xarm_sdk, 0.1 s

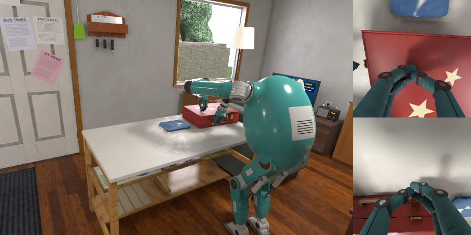R 368 155 63, 34 3 -94, -9 100 0, 0, tips 0 -4 144, 12 4 146, -12 4 146. L 546 188 120, 0 -1 -100, 100 9 0, 0, tips 0 4 143, 12 -1 145, -12 0 145. Base. Camera -975 1093 684, 86 -38 -34, -39 -92 6
right.set_servo_cartesian([367.9, 154.9, 63.4, 180.0, 19.7, -174.8])
right.set_gripper_position(0)
right.move_thumb(0.0, -4.4, 144.4)
right.move_index(11.5, 3.9, 146.0)
right.move_middle(-11.5, 3.6, 146.1)
left.set_servo_cartesian([545.9, 188.4, 119.8, -179.9, 0.3, 95.3])
left.set_gripper_position(0)
left.move_thumb(0.0, 4.4, 143.4)
left.move_index(11.5, -0.6, 144.8)
left.move_middle(-11.5, -0.3, 145.0)
base.move(0.0, 0.0, 0.0)

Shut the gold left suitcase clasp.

right.set_servo_cartesian([368.5, 160.2, 56.3, 179.8, 19.7, -174.8])
right.move_thumb(0.0, -2.7, 143.6)
right.move_index(11.5, 2.3, 145.3)
right.move_middle(-11.5, 2.6, 145.7)
left.set_servo_cartesian([545.7, 188.6, 114.9, -179.7, 0.3, 95.3])
left.move_thumb(0.0, -7.3, 137.3)
left.move_index(11.5, 7.3, 141.1)
left.move_middle(-11.5, 8.8, 140.8)
base.move(0.0, 0.1, 0.0)
